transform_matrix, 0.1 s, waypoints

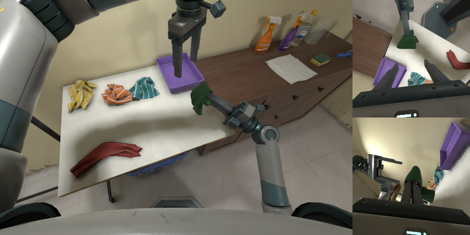R 526 -114 1004, 54 80 24, 17 17 -97, 4. L 578 -35 1097, 0 -1 -100, -83 56 0, 90. Base. Head 0 56. Camera 126 -1 1446, 56 0 -83, 0 -100 0
right matrix: 0.823 0.167 0.544 0.526 -0.567 0.174 0.805 -0.114 0.040 -0.970 0.238 1.004; gripper: 0.004
left matrix: -0.564 -0.826 0.001 0.578 -0.826 0.564 -0.008 -0.035 0.006 -0.005 -1.000 1.097; gripper: 0.090
base: 0.000 0.000 0.000
head: 0.000 0.977

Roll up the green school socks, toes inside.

right matrix: 0.751 0.384 0.537 0.527 -0.592 0.030 0.805 -0.113 0.293 -0.923 0.250 1.004; gripper: 0.000
left matrix: -0.555 -0.832 -0.003 0.578 -0.832 0.555 0.000 -0.035 0.001 0.003 -1.000 1.097
base: 0.000 0.000 -0.001
head: 0.013 0.972
